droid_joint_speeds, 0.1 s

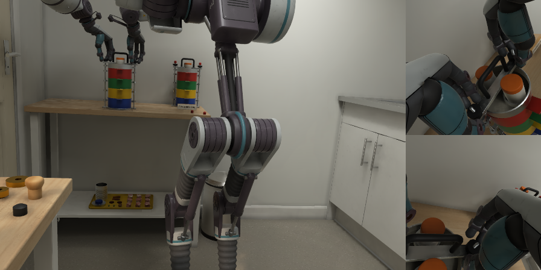R joints 126 -1 -99 93 -116 103 -51, 684 230 1037, 9 3 -100, 81 -58 6, 29, tips 22 33 153, 34 83 155, 9 82 154. L joints -26 109 46 104 116 -41 -19, 701 377 1037, -2 -10 -100, -78 63 -5, 29, tips 22 -33 153, 34 -82 155, 10 -83 154. Torso joints 445. Base. Camera -1094 407 1023, 93 -30 -20, -29 -95 7

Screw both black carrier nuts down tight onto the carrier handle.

[0.04, 0.52, -0.04, 0.49, -0.34, -1.19, -1.52, 0.75, 0.000, 0.000, 0.000, 0.000, 0.000, 0.000, 0.000, 0.000, 0.000, 0.34, 0.00, -0.35, 0.30, -1.14, 0.16, 1.77, 0.76, 0.000, 0.000, 0.000, 0.000, 0.000, 0.000, 0.000, 0.000, 0.000, 0.000, 0.000, 0.000, 0.00]
